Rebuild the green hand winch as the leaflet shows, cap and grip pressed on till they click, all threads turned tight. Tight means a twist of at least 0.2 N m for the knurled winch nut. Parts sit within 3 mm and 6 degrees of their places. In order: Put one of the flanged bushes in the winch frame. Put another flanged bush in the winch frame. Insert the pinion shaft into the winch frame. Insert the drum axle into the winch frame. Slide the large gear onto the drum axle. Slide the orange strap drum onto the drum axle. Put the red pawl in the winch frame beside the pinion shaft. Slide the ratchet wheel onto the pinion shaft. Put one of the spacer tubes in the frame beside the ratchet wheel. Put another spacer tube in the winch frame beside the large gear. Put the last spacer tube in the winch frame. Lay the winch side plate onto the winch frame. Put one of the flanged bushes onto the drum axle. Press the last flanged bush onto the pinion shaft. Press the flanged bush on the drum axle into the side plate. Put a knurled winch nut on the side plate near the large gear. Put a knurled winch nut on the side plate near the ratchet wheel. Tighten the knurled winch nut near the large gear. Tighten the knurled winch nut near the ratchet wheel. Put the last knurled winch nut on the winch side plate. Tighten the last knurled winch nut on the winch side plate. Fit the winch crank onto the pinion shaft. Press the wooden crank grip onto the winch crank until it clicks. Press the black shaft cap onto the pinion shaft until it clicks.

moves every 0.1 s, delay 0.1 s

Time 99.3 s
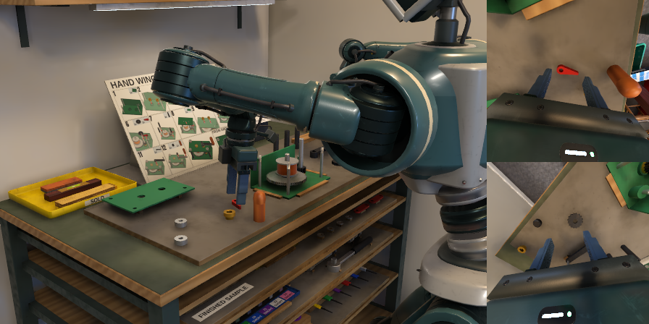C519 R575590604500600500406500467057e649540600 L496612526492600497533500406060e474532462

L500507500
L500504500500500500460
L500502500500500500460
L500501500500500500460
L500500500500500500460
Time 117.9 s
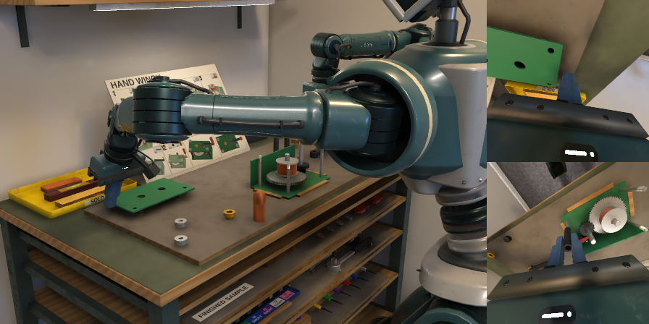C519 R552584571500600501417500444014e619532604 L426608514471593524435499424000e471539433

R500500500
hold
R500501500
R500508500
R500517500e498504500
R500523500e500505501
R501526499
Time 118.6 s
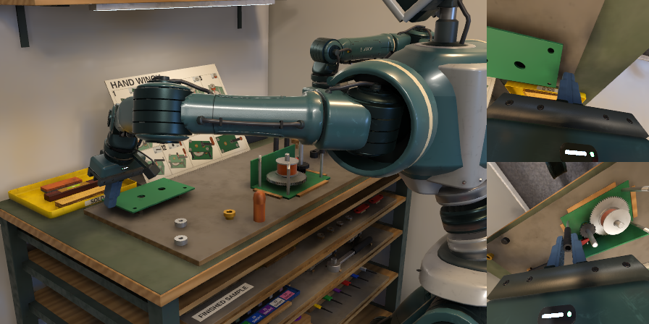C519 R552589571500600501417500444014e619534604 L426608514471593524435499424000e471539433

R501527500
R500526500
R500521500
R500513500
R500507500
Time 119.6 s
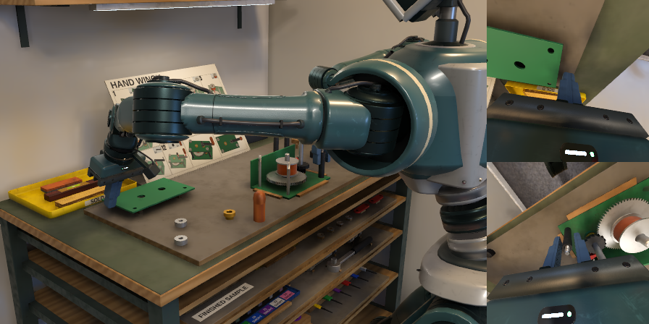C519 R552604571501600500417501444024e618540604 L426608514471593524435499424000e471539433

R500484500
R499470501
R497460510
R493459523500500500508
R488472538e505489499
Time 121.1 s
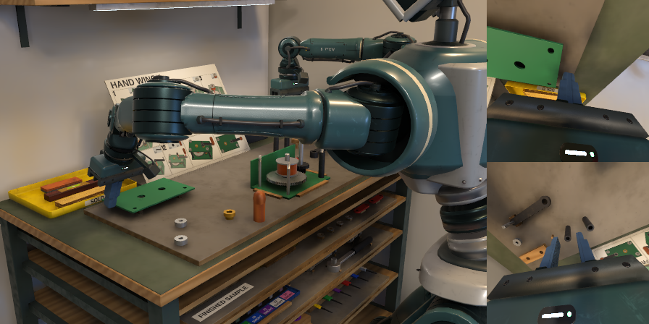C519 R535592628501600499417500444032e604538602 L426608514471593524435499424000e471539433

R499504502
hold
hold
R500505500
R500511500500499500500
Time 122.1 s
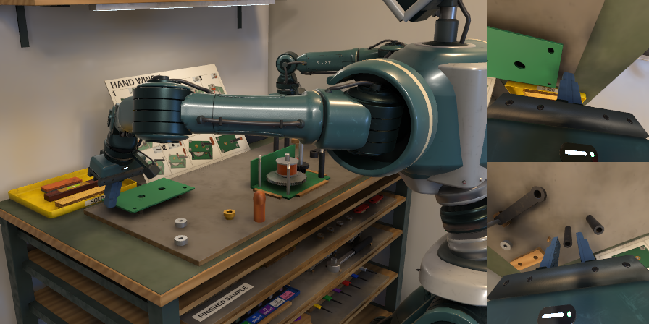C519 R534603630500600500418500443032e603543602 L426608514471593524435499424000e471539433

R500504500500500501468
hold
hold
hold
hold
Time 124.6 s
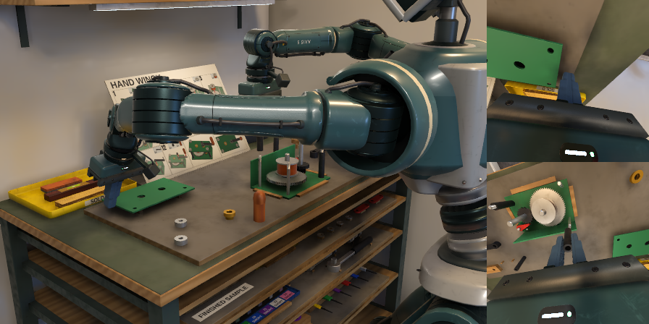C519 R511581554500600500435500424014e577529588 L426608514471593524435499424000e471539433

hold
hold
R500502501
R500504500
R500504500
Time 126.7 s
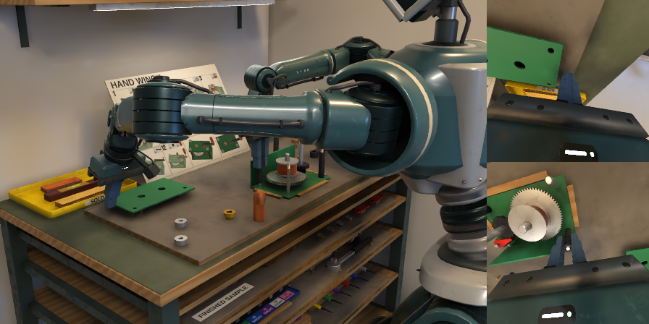C519 R511602554500600500435500424014e576540590 L426608514471593524435499424000e471539433

R500504500500500500510
hold
hold
hold
R500498500
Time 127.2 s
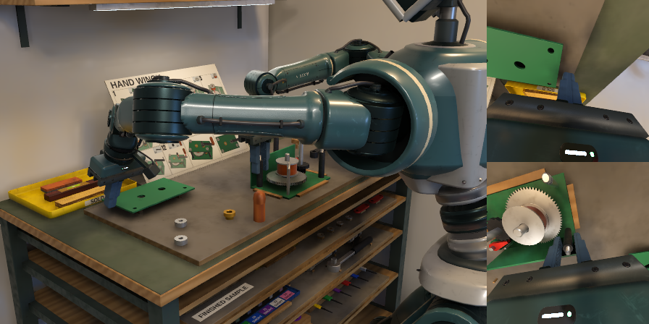C519 R511604554500600500435500424024e576540589 L426608514471593524435499424000e471539433

R500486500
R500470500e501482499
R500457503e503475499
R502453509500500500508
R506470527500503499500
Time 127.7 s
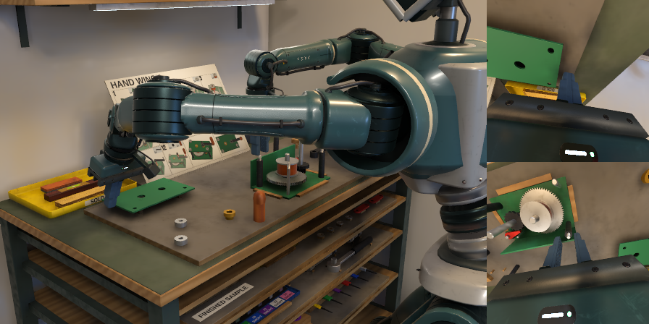C519 R511587556499600500435500424029e578531590 L426608514471593524435499424000e471539433

R509491546500506499500
R511504554500507500500
R512507555500507500500
R512508555501506500500
R512508555501506500500
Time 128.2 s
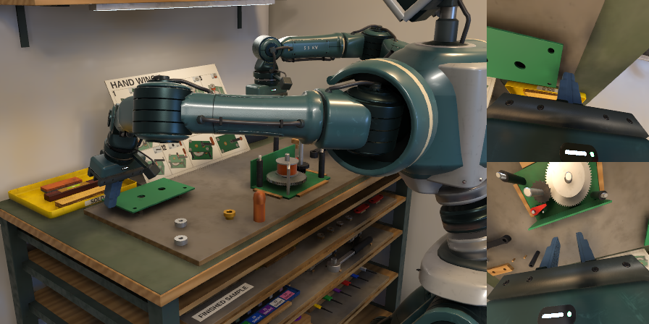C519 R517587584500600500426500432032e591533597 L426608514471593524435499424000e471539433

R511507555500506500500
R511507555500506500500
R511507554501507499500
R511508551501506500500
R508510537500504500500
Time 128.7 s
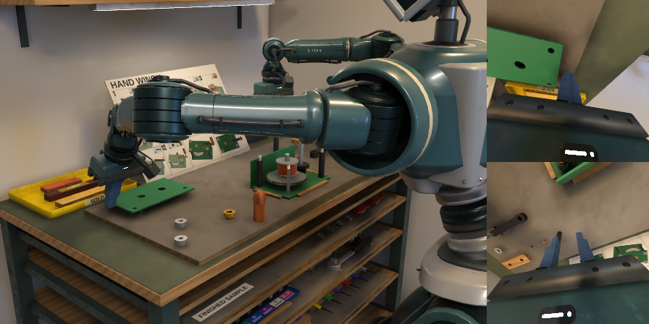C519 R524591614500600500419500441032e597537600 L426608514471593524435499424000e471539433

R504511521500503500500
R501507507501501500500
R500502501
hold
hold
hold
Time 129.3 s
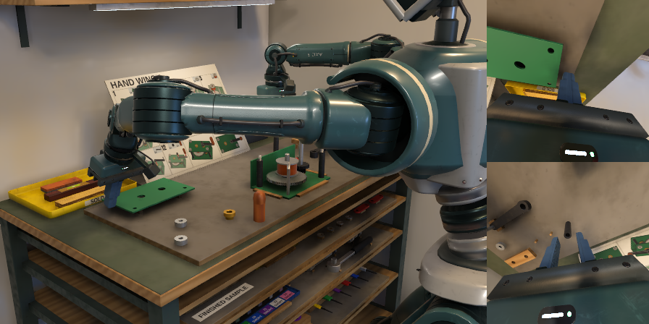C519 R525594619500600500417501444032e597538600 L426608514471593524435499424000e471539433

R500505500
R500511500500500501500
R501518500e502503501
R501520500e501504500
R500517499e499507500 Le500499500
R499512499
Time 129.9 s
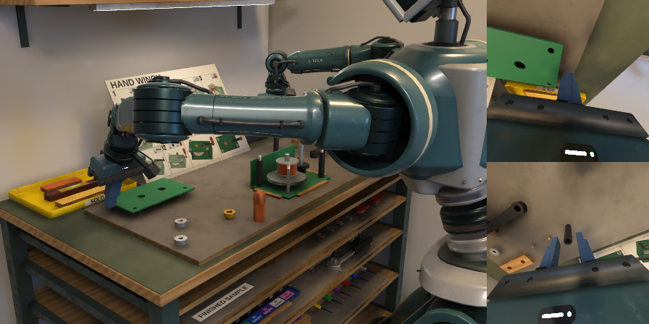C519 R525602619500600500417500444032e597541601 L426608514471593524435499424000e471539433

R500507500
R500505500500500500468
hold
R500500500
hold
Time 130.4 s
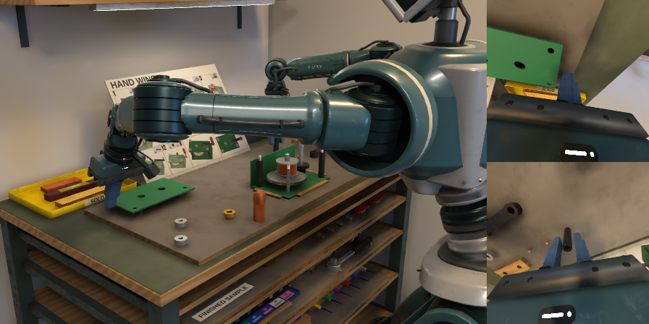C519 R525605619500600500417500444016e597542601 L426608514471593524435499424000e471539433

hold
hold
R500497500
R500484500
R500469497
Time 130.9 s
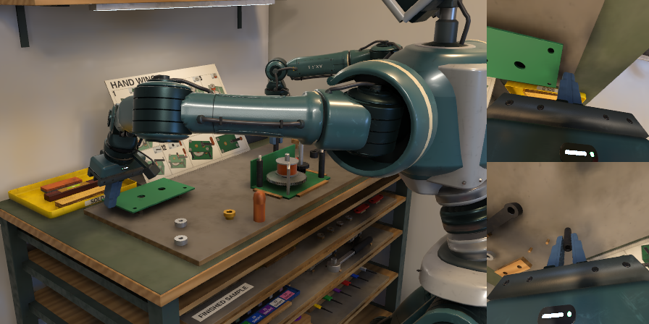C519 R525604619500600500417500444014e597541601 L426608514471593524435499424000e471539433

R500462482
R501464466
R502471453
R502478445
R502483441499500499500
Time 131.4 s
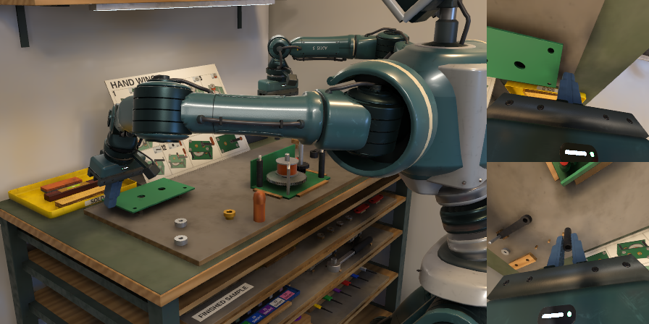C519 R525586603499600501418500443014e601532601 L426608514471593524435499424000e471539433

R502486440
R502489439
R502492440e486489493
R501494439e482489491
R501497439e478492489
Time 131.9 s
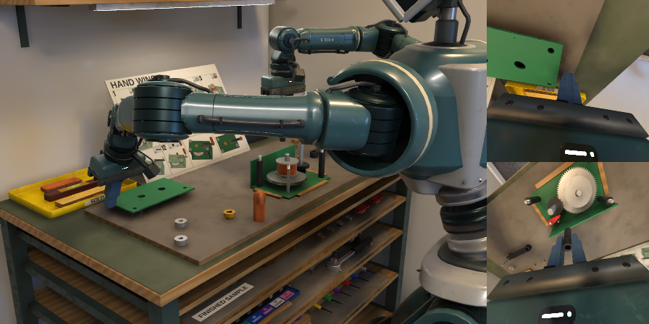C519 R526579570500600501418500443014e594527597 L426608514471593524435499424000e471539433

R502500438e475492486
R502501442
R502504458
R501508476
R500507490
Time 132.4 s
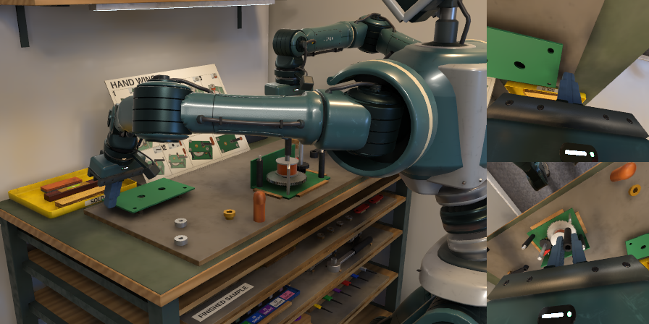C519 R527580541500600501418500443014e582524591 L426608513471593524435499424000e471539433

hold
hold
hold
R500501501
R500503501
R500504500
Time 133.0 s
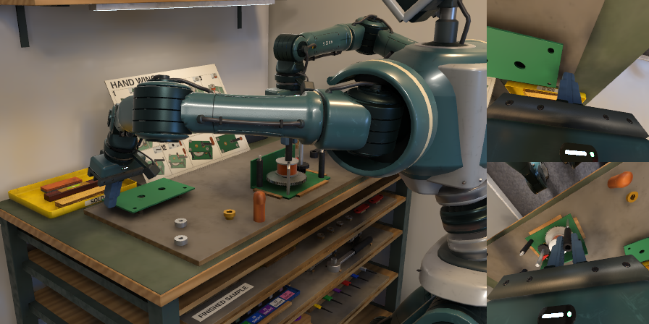C519 R527582540500600500418500443014e582525591 L426608514471593524435499424000e471539433

R500503500
R500503500
R500503500
R500502500
hold
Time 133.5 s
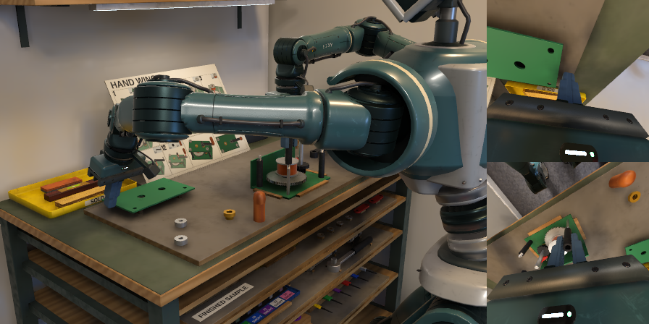C519 R527584540500600500418500443014e582526591 L426608514471593524435499424000e471539433

hold
R501509500
R501518500
R500523500
R500526500
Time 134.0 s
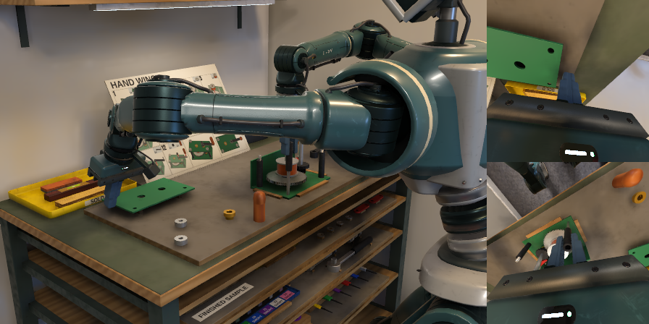C519 R527591540500600500418500443014e581529591 L426608514471593524435499424000e471539433

R500527500
R500526500
R500520500
R500513500
R500507500
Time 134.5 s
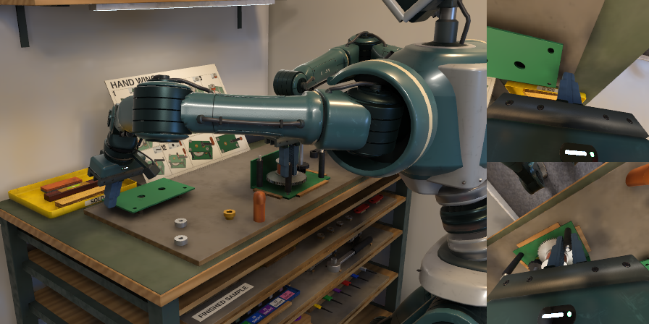C519 R527603540500600500418500443014e580536592 L426608514471593524435499424000e471539433

R500504500500500500510
hold
hold
hold
R500497500
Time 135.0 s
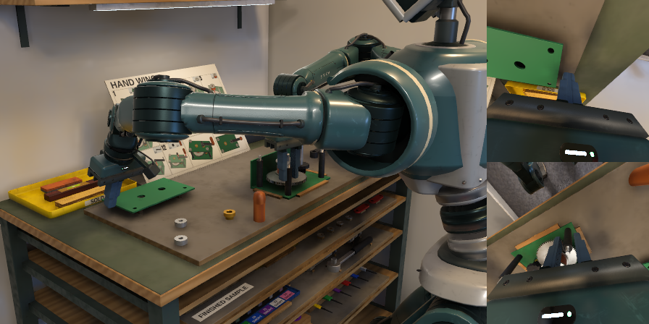C519 R527604540500600500418500443024e580537592 L426608514471593524435499424000e471539433

R500485500
R499471500e503481499
R496457501
R490454502501499501476
R472477507504497503500
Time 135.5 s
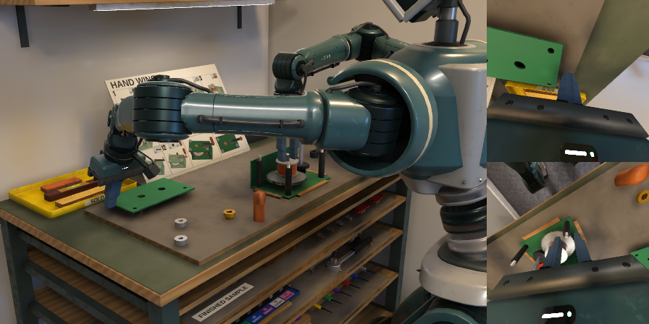C519 R525587540499600501418500443020e581527590 L426608514471593524435499424000e471539433

R454504512507494505500
R446517514508493506500
R444520513508494506500
R445521513507494507500
R445521514507493507500
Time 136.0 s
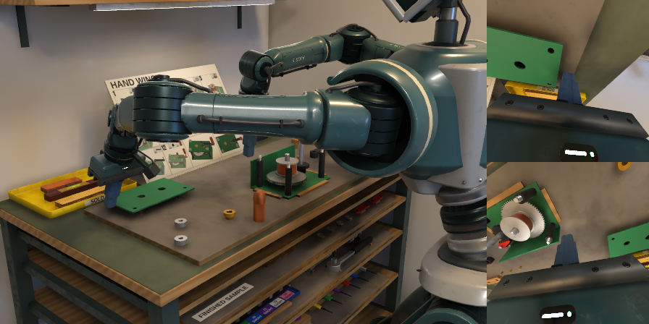C519 R497593547489599513425500434000e567531580 L426608514471593524435499424000e471539433

R444521514507493507500
R444520513507493508500
R444520513507493508500
R448519512507494508500
R463518509506496506500
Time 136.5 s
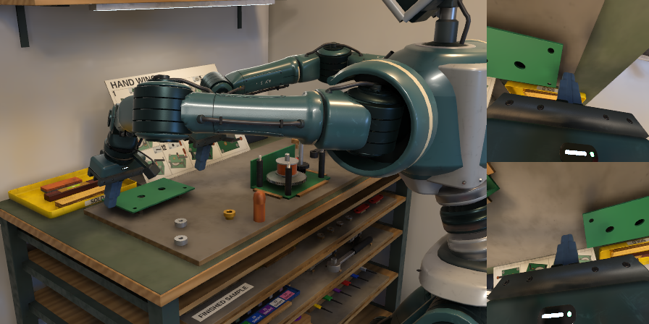C519 R468604554475594522433500426000e553542562 L426608514471593524435499424000e471539433

R479516505503497504500
R491509502
R497503501501500501500
hold
R500501500
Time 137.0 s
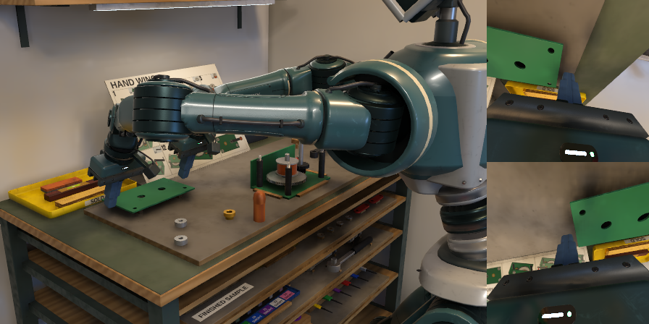C519 R462608556471593525435500424000e550546557 L426608514471593524435499424000e471539433

hold
hold
R500507500 L500505502500499500500
R500513499 L500509505501498499500
R498513498500500499500 L501510505
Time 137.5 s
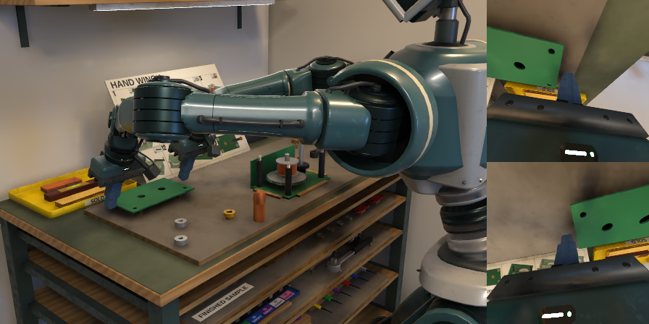C519 R462611556471593525435500424000e550548556 L426610515472593524436500423000e470540435

R497509497 L502508504500500500500
R497504495 L504505504
R496500495 L505501505
R495500494 L505500506
R494500491 L507500509
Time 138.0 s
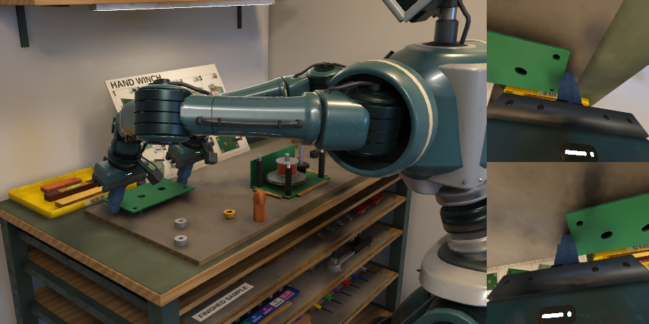C519 R461614555473593526434502425000e549550551 L427612516471593523437499423000e470541436

R494500490
hold
hold
R496491489 L508492510
R498483489 L511483512
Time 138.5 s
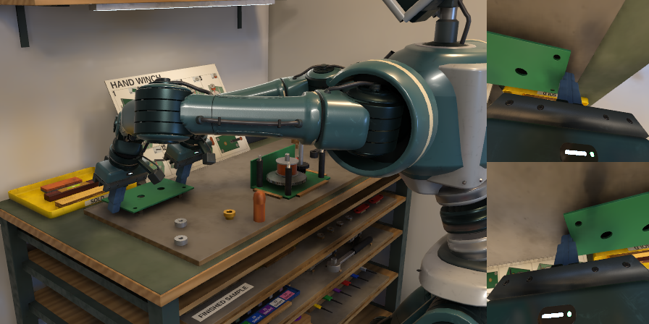C519 R460613555474593527433503425000e548550550 L427612516470593522437498422000e470540437

R508474493 L521472515
R520470496 L533467518
R529471499 L542469522
R534476500 L547473523
R536478501 L550476523
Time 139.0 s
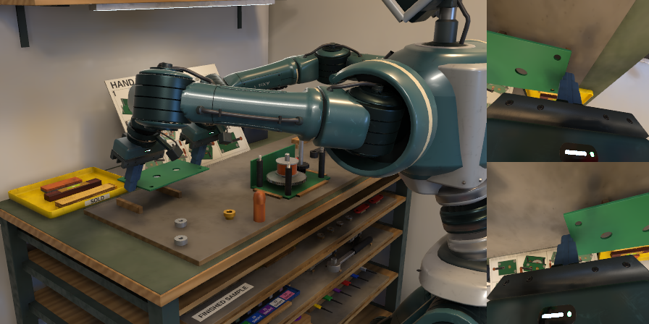C519 R474600559474592528433503425000e558537570 L441599521470593521437497422000e471533436

R537478501 L551477523e502484510
R537478502 L551478523
R538480502 L551480524
R538483502496498502500 L552483523
R538485502e536485523 L553484523
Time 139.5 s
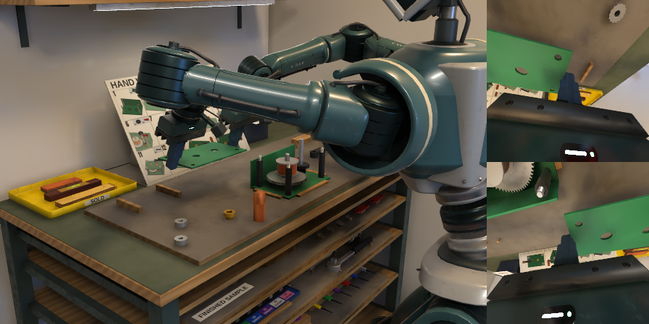C519 R497591566474592527433503425000e576528588 L464589528470593520437497422000e472526443

R539488503e536488520 L554486523
R539490503 L555489523
R540492503 L555492524e508487530
R539493503497498502500 L554494523
R539494503 L555495523
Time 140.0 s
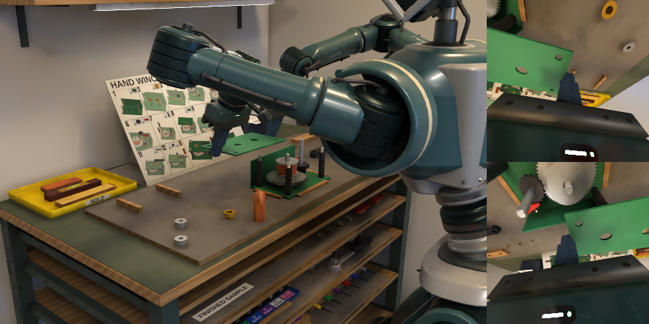C519 R522588574474592527433503426000e599524598 L489586536470593520437496422000e476520457

R539496503 L555496523
R539496503 L555496524505503499500
R538496503 L554496523
R528497501 L545496520
R517497497496498502500 L533496517
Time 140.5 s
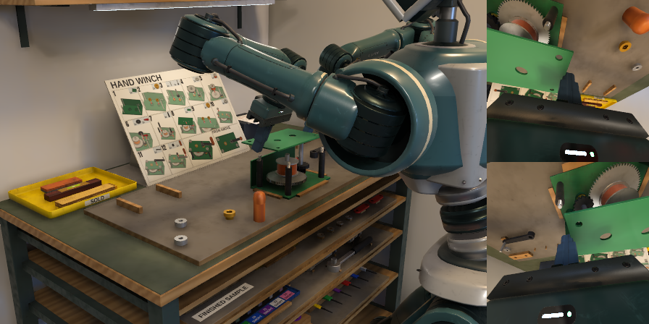C519 R546587580474592528433503426000e624527603 L512586542469593520437495422000e483518474

R505497493 L521497513
L514496510
hold
hold
R493497491499496503500 L509498508506501498500
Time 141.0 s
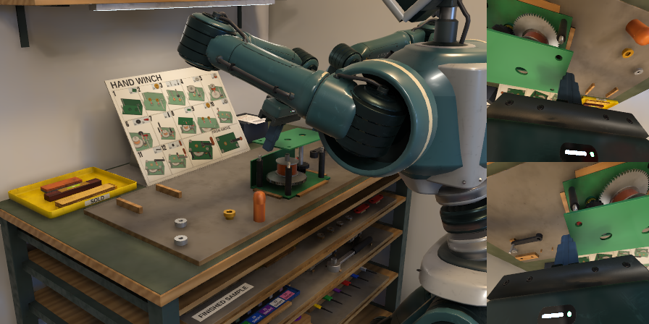C519 R549587581474593527433503426000e628528603 L515586543469593520437495422000e485518477

R493498493500495503500 L508501507508500498500
R493502493 L508503506
R494506492 L507505507
R495510491 L507509508
R495512492498497502500 L507512507
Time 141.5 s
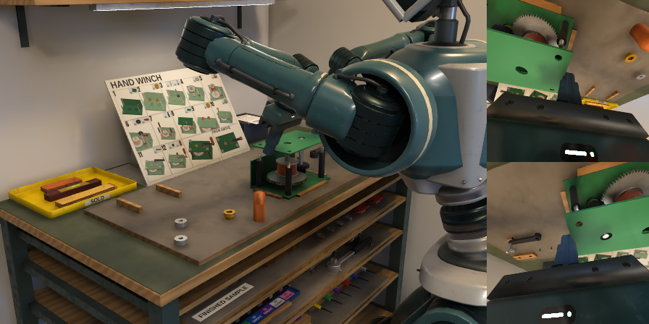C519 R548591582473592529434504425000e627530603 L515590543469592523438499421000e484520476

R494510492 L508509507
R494506492 L507505507
R495503491 L507503507
R495502491 L507501507
L507499507
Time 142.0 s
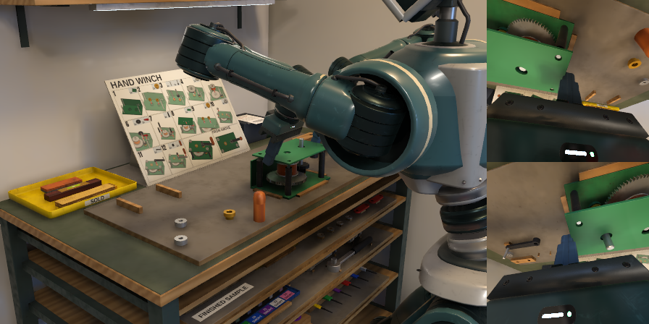C519 R548595582473592529435505424000e626532604 L515595543469592523438499421000e483523478

hold
hold
hold
R495501492 L508500507
R495505492 L508503507
R495504492e497500500 L508503507
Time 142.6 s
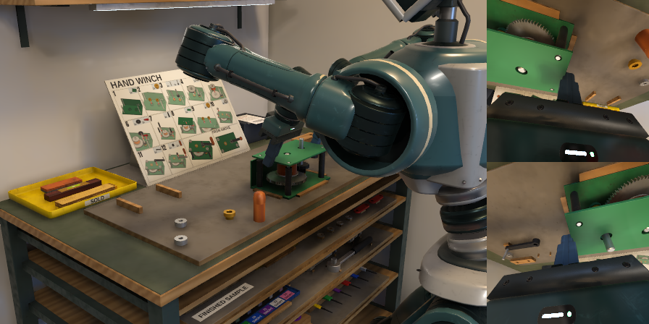C519 R548597582473592529435505424000e626533604 L515596543469592523438499421000e483524478

R496501492e499498500 L507501506
R499499495 L504499502
R502498500 L500497498
R506498505 L496497493
R511499510499500501540 L492498488500499499540
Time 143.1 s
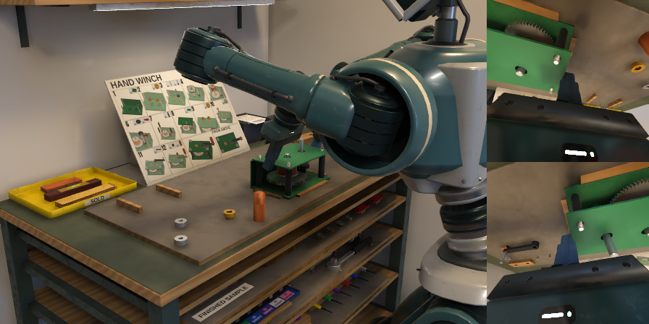C519 R549598583471592527436503423000e630533604 L515597542470592526437501422000e482524475

R518502516499501501540 L486504480497497496540e490499478
R526503521499503500539 L481507472494495493540
R535503528499505500500 L475509463492492489533
R541503533499506500500 L470511455490490486500
R544504535499506500500 L469512452489490485500
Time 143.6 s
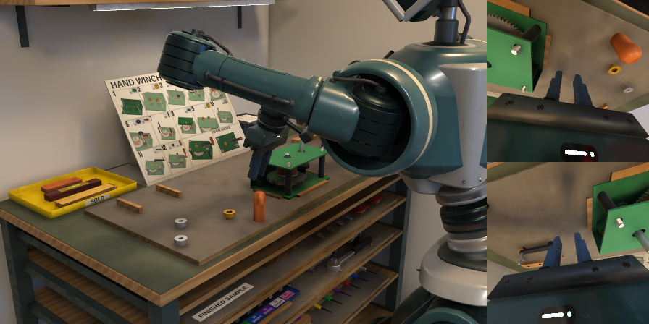C519 R563599594472592527432501427035e653539598 L504600527481597514445501416032e474527456

R545505536499506500500 L471512455490490485500
R545505536500506500500 L480513468494493489500
R545505536500506500500 L489513482497496494500
R545505536500506499500e532516471 L496508493498498498500
R545505536500506499500
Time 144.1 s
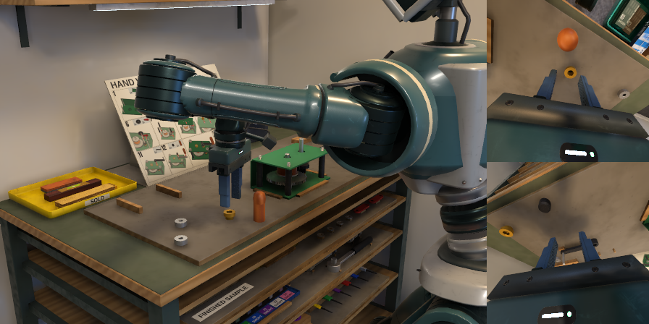C519 R588602614475592529424500435042e677549582 L493607510500600501457501410042e471533440

R545505536500506500500 L500500500
R543506534500506499500
R530508524500505499500
R517510514
R507507506500501500500e502504497
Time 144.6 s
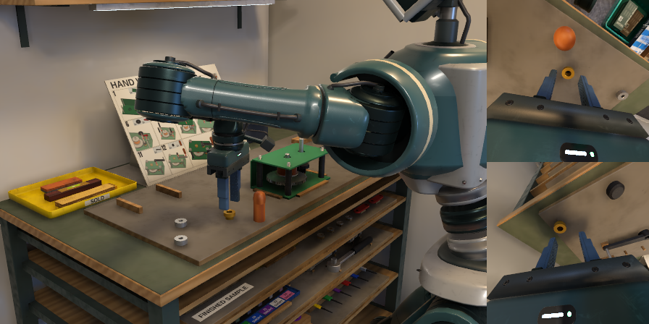C519 R609605630479593531418500443042e684552573 L493607510500600500457500410042e471533440

hold
hold
hold
hold
L500505500
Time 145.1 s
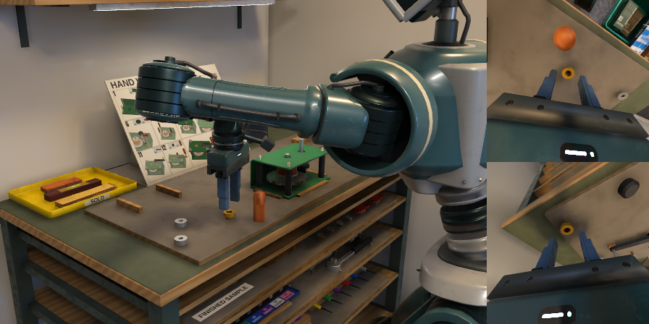C519 R610606631479593531418500443042e684553573 L493607510500600500457500410042e471533440

L499509500500501500500
L499511499e500501503
L500511499
L500507500
L500504500500500500460
